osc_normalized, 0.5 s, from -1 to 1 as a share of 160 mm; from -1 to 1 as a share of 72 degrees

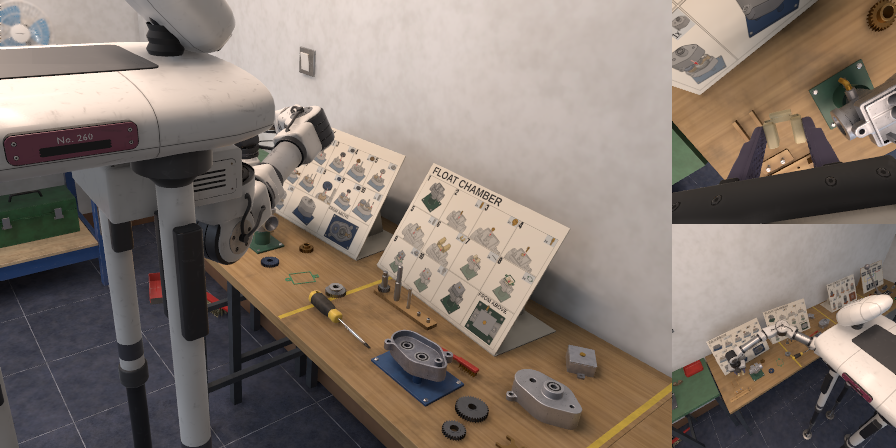R 597 508 95, 10 -7 -99, -32 -95 4, 44. Base. Camera -163 -848 753, 56 71 -43, 80 -60 6

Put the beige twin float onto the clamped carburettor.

[-0.035, -0.127, 0.320, -0.025, 0.069, 0.538, 0.27, 0.000, 0.000, 0.000]
